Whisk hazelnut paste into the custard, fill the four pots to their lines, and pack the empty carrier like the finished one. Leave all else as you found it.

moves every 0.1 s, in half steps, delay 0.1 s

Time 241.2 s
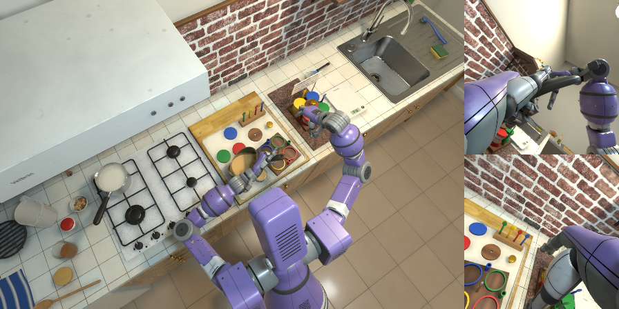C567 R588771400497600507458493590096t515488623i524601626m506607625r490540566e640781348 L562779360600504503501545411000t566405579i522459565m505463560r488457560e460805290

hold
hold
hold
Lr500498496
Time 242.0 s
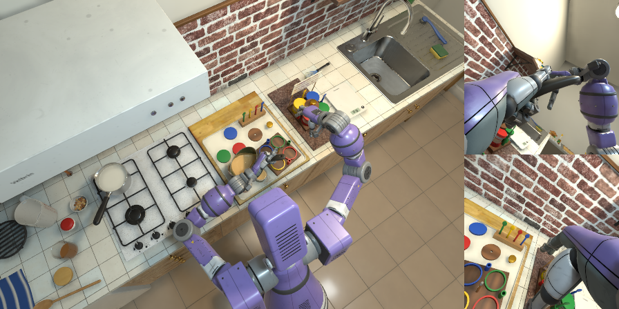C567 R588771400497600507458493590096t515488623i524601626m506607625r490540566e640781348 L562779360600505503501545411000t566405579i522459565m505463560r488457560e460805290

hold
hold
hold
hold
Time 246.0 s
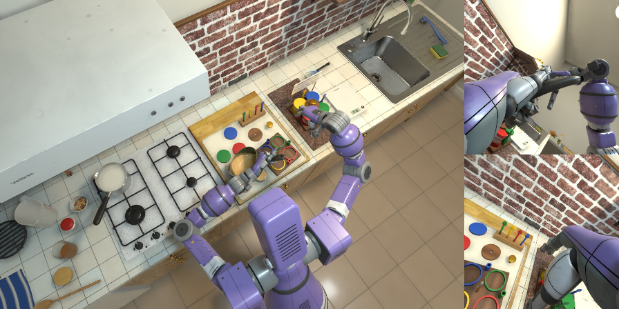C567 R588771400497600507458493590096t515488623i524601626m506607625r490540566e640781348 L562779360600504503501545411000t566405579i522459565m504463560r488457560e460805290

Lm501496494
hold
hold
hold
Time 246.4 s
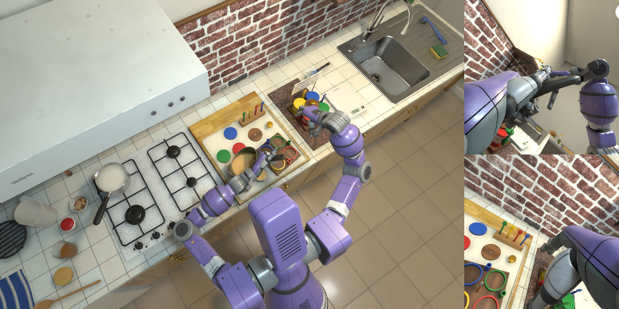C567 R588771400497600507458493590096t515488623i524601626m506607625r490540566e640781348 L562779360600504503501545411000t566405579i522459565m505463560r488457560e460805290

L490498490504504510500
L480500480507506515500
L461504471509510523500
L453512462509514525500
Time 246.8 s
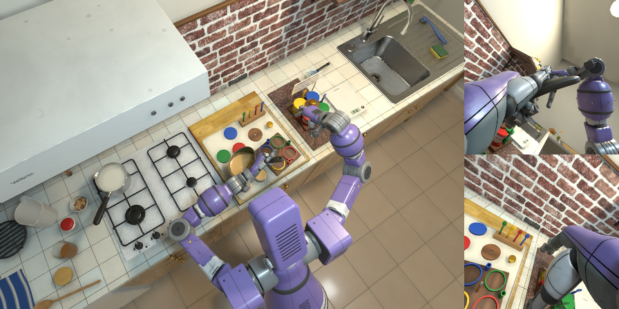C567 R588771400497600507458493590096t515488623i524601626m506607625r490540566e640781348 L559780357600508501497547412000t566405579i522459565m505463560r488457560e456796289

L441518460510514527500
L443528458510516527500
L446534461512516525500
L446536464512514525500
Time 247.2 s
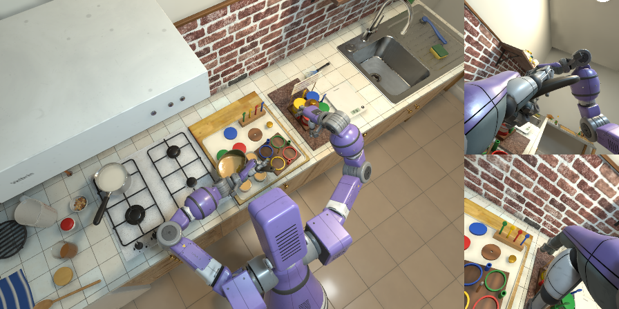C567 R588771399497600507458493590096t515488623i524601626m506607625r490540566e640781348 L548785349597522492481551416000t566405579i522459565m505463560r488457560e448775282

L444538465510514524500
L444536465512514525500
L443538467512514525500
L442536468513514524500
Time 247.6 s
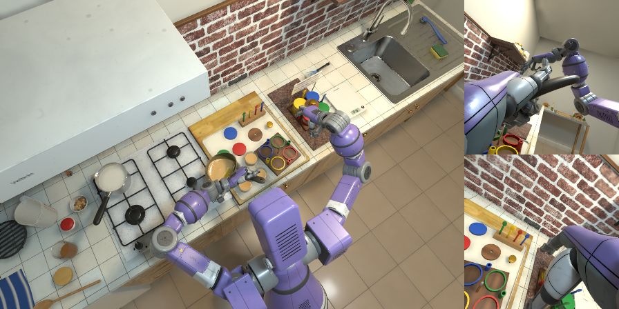C567 R588771400497600507458493590096t515488623i524601626m506607625r490540566e640781348 L536794341593534485467553422000t566405579i522459565m505463560r488457560e444768276

L440536470513514524500
L440534473514514522500
L439532474513514521500
L437532475513514521500e487504479
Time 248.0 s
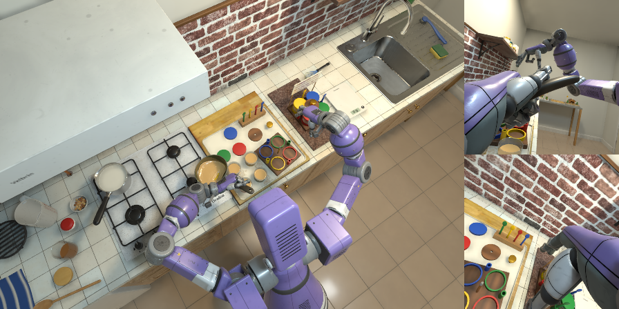C567 R588771400497600507458493590096t515488623i524601626m506607625r490540566e640781348 L523802335587545479455555430000t566405579i522459565m505463560r488457560e442765270

Re499500501 L439534474513512521500e487514473
L439536474516512521500e486522475
L439532477517512520500e490512479
L439542477514512520500r500498496e493514487
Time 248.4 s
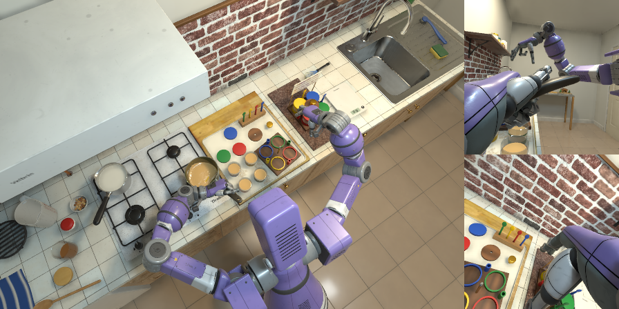C567 R588771399497600507458493590096t515488623i524601626m506607625r490540566e640781348 L510810329580555476443555438000t566405579i522459565m505463560r488457560e439768265

L442538480513510518500e494510489
L443542481513510518500e493522487
L447544482514510517500e494524492
L450542485513510515500e497516497
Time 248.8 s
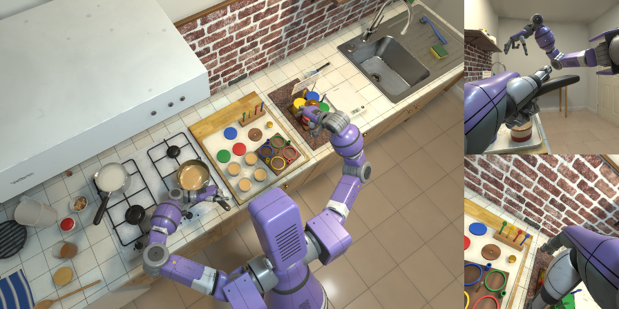C567 R588771400497600507458493590096t515488623i524601626m506607625r490540566e640781348 L498820324573563474435554446000t566405579i522459565m505463560r488457560e437773261

L462532491512506514500e499508501
L473524493510504513500e499504501
L484510496e500496506
L494502497507502507500e500494503
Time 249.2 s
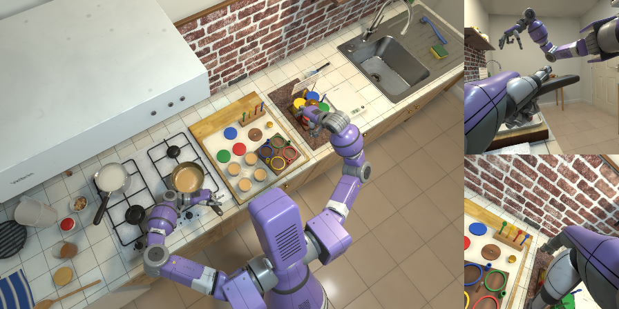C567 R588771400497600507458493590096t515488623i524601626m506607625r490540566e640781348 L490827322569567473430553452000t566405579i522459565m505463560r488457560e437777261

hold
L500498500507500507500
hold
L499496501507500507500
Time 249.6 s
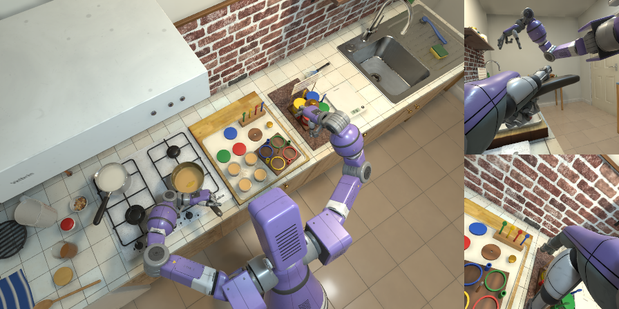C567 R588771400497600507458493590096t515488623i524601626m506607625r490540566e640781348 L490827322569568474430553452000t566405579i522459565m505463560r488457560e437777261

hold
L499496501509500506500
L500500500
L500504500507500507500
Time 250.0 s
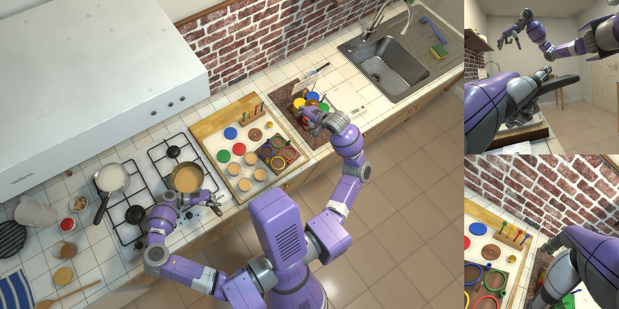C567 R588771400497600507458493590096t515488623i524601626m506607625r490540566e640781348 L490827322569568475430554453000t566405579i522459565m505463560r488457560e437777261

L500508500506500508500
L499508501506500508500
L499510501506500508500
L499508501e502496510
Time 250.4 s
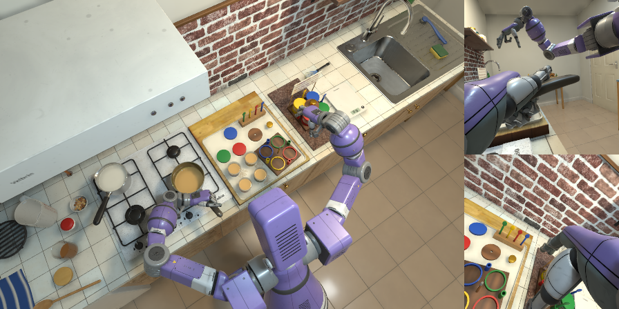C567 R588771400497600507458493590096t515488623i524601626m506607625r490540566e640781348 L490829322568569475429553453000t566405579i522459565m505463560r488457560e437778261

L499508501e502496510
L500506500e500500506
L500508500506500508500e499504504
L500508500e499502504
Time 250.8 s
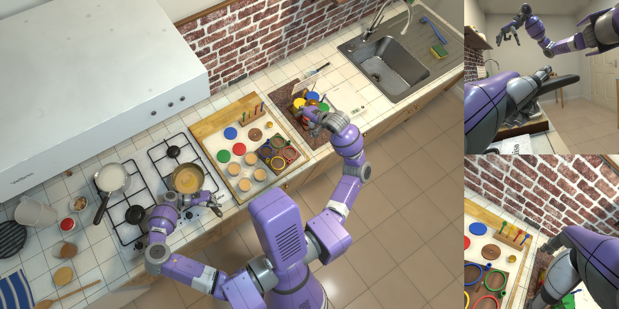C567 R588771400497600507458493590096t515488623i524601626m506607625r490540566e640781347 L490832322567569474428552454000t566405579i522459565m505463560r488457560e437779263

L500508500e499502504
L500508500e500500506
L500496500
hold
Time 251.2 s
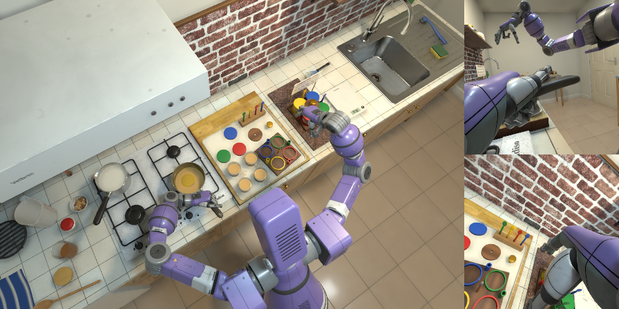C567 R588771399497600507458493590096t515488623i524601626m506607625r490540566e640781348 L490834323566571475428552454000t566405579i522459565m505463560r488457560e437779263

hold
hold
hold
L499496501504500504500
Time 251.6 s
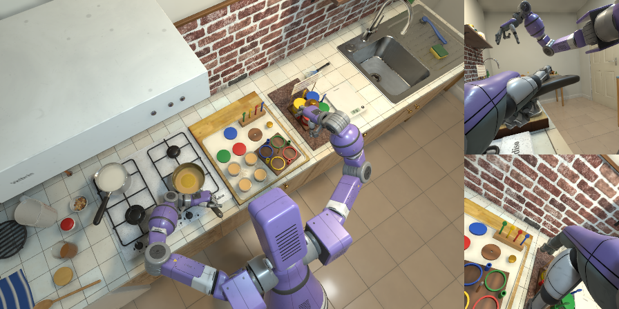C567 R588771400497600507458493590096t515488623i524601626m506607625r490540566e640781347 L490833322567570475428552454000t566405579i522459565m505463560r488457560e437779263

hold
L499502501503500503500
L499506501
L497506500501500504500
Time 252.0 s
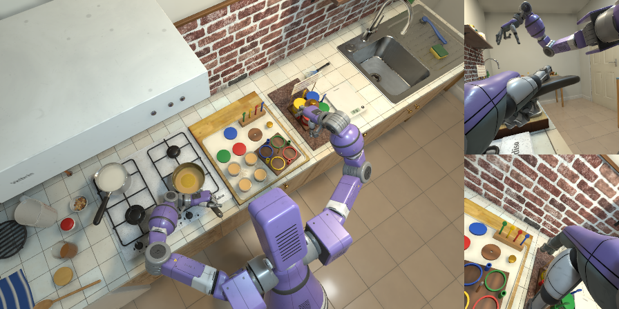C567 R588771399497600507458493590096t515488623i524601626m506607625r490540566e640781347 L490833323567569475428552454000t566405579i522459565m505463560r488457559e438779263

hold
L500502500
hold
L500496500506500506500
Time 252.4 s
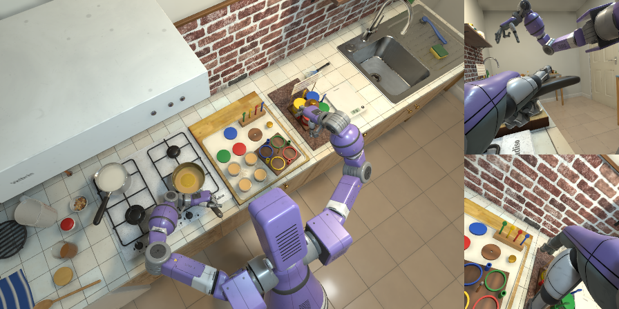C567 R588771399497600507458493590096t515488623i524601626m506607625r490540566e640781347 L490834323566571475428551454000t567405579i522460565m505463560r488457559e438779263

hold
L499496501
L499496501501500501500
hold
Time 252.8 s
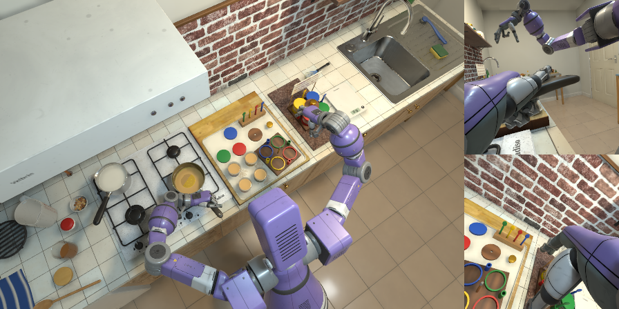C567 R588771399497600507458493590096t515488623i524601626m506607625r490540566e640781348 L490834323566571475427551454000t567405579i522459565m505463560r488457560e437779263

hold
hold
L500496500504500504500
hold
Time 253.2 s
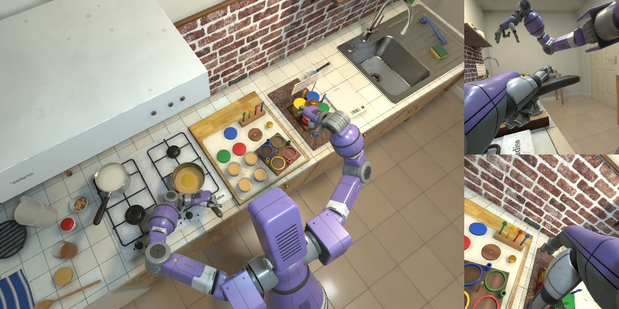C567 R588771399497600507458493590096t515488623i524601626m506607625r490540566e640781348 L490834323566571475427551454000t567405579i522460565m505463560r488457560e438779263

hold
hold
L500500500500500500500
Li500498506m500497506r500500506
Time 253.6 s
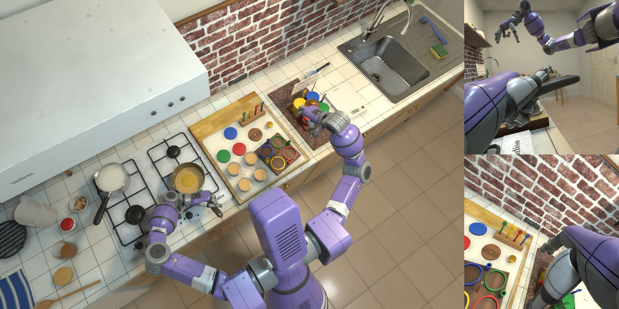C567 R588771400497600507458493590096t515488623i524601626m506607625r490540566e640781348 L490833323566571474428551454000t567405579i522459565m505463560r488457560e438779263

Li500485527m500487532r500490531
Li501466537m500459549r500472543
Li501462532r499470536
Li501474515r499476517
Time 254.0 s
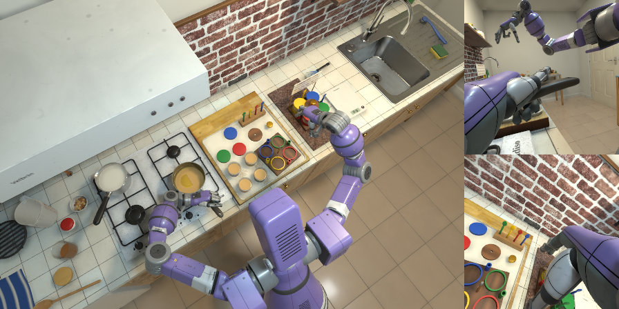C567 R588771399497600507458493590096t515488623i524601626m506607625r490540566e640781347 L490833323566571474427551454000t564404580i522440597m505443600r488443595e438779263

Li500487504m500486505r499487506
Lm500491502r499492503
L500502500i500498500m500494501
Lr500497500
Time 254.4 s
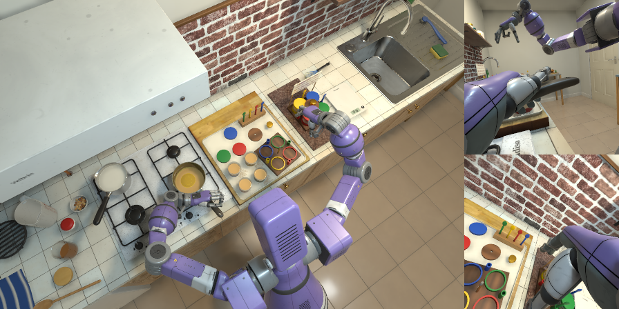C567 R588771399497600507458493590096t515488623i524601626m506607625r490540566e640781347 L490833323566571475427551454000t564404580i523420605m505418611r487423606e438779263

hold
hold
Lt500500499
hold
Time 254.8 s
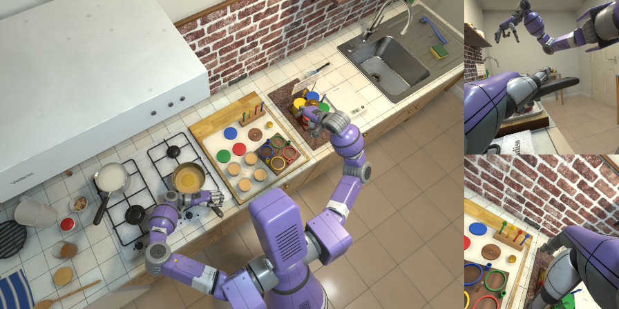C567 R588771399497600507458493590096t515488623i524601626m506607625r490540566e640781347 L490834323566571475427551454000t564404580i523420605m505416611r487422606e438779263

hold
Lt500501500
hold
hold
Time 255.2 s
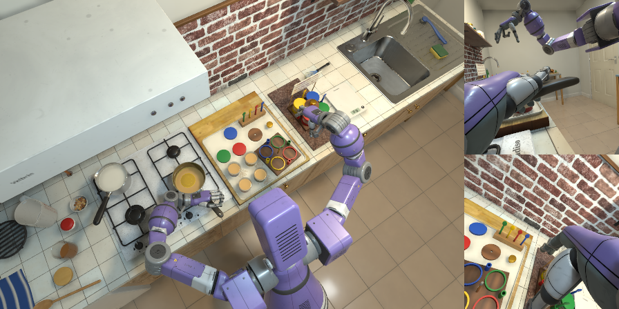C567 R588771399497600507458493590096t515488623i524601626m506607625r490540566e640781347 L490834323566571475427551454000t564404579i523420605m505416611r487422606e438779263

Lt499500500
hold
Lt500500501
L500494500497500497500
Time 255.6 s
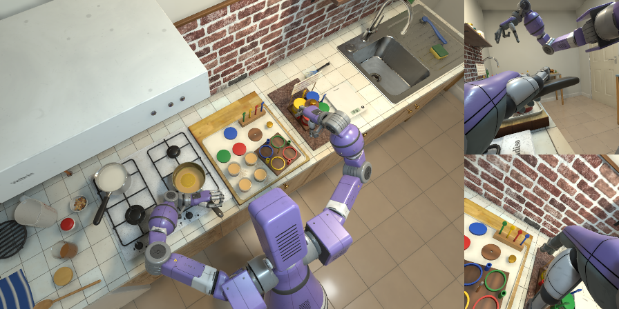C567 R588771399497600507458493590096t515488623i524601626m506607625r490540566e640781347 L490834323566571475427551454000t563405579i523420605m505416611r487422606e438779263

L501474499497500494500
L501454499497500494500t500499500
L501440499t501500500
L500432500
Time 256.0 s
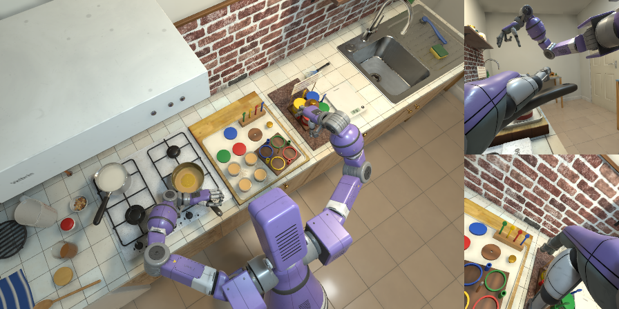C567 R588771399497600507458493590096t515488623i524601626m506607625r490540566e640781348 L490827323568569473429552453000t564405580i523420605m505416611r487422606e437777262

L497430500
L489430500501498504500
L467432502502494510500
L445440502503490517500e497456469
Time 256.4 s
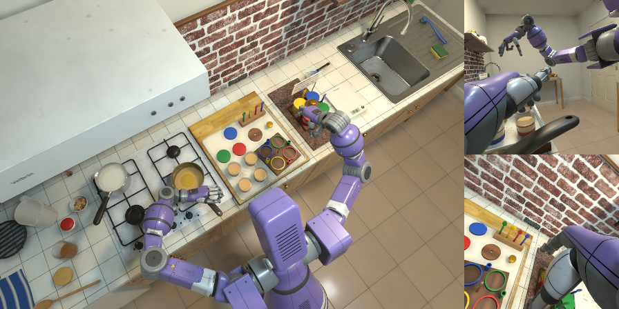C567 R588771399497600507458493590096t515488623i524601626m506607625r490540566e640781347 L488813323566570475428551452000t565405580i523420605m505416611r487422606e436771258

L425448502505486521500e501454470
L414452503506484525500e501460467
L408454503506484528500e500474472
L408454503506484528500e498486476
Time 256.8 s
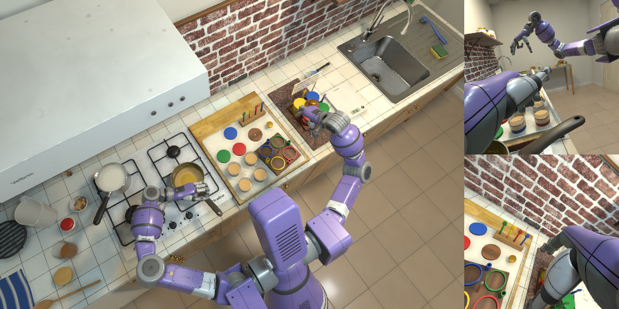C567 R588771399497600507458493590096t515488623i524601626m506607625r490540566e640781347 L472802323556581484426541446000t565405580i523420605m505416611r487421606e436762251

L410456504506484528500
L410456504506484528500
L410454504506484528500
L410454504506484528500
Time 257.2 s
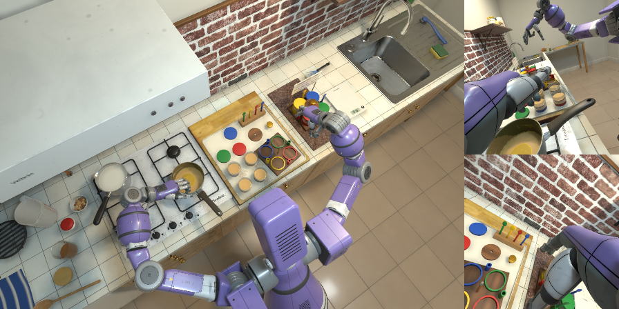C567 R588771399497600507458493590096t515488623i524601626m506607625r490540566e640781348 L452793325540591493426528439000t565405580i523420605m505416611r487421606e436758247

L410456504506482528500e506484506
L412458504506482528500
L412458504503484528500
L421460504505486527500
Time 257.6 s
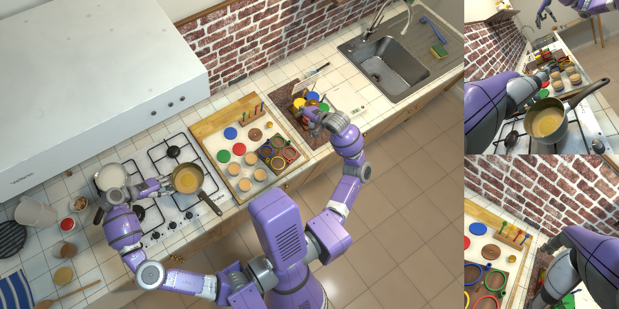C567 R588771399497600507458493590096t515488623i524601626m506607625r490540566e640781348 L432784326522598502430517431000t565405580i523420605m505416611r487421606e438754248

L436468505505488521500
L456480502503492514500
L479490502
L494498500500500503500
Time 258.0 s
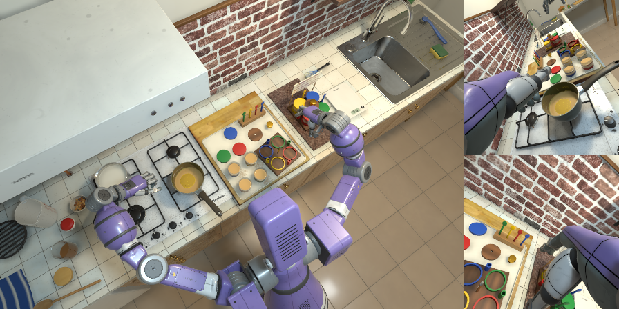C567 R588771399497600507458493590096t515488623i524601626m506607625r490540566e640781348 L420778326509599505434510426000t565405580i523420605m505416611r487421606e440751253

hold
hold
R477506492t500509502i500498500m500495500
R450516485500498500500i500498500e492496506
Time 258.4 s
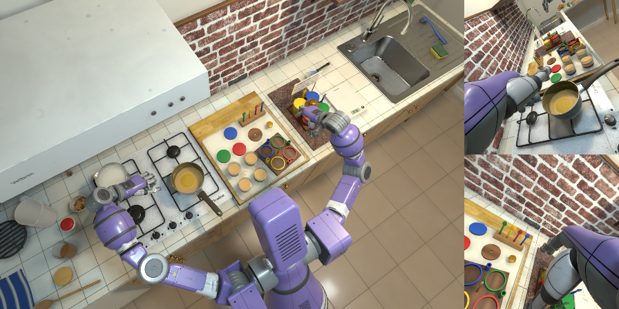C567 R588771399497600507458493590096t515488623i524601626m506606625r490540566e640781348 L420778326508600505433509426000t565405580i523420605m505416611r487421606e440750253

R425524477499496499500t500508501i500499499m500495500e483498512
R412526473499496499500t500503500m500495500
R403530470497496500500i500504498m500495500e454506528
R402530469499496501500i500504498e458500523 L499500501
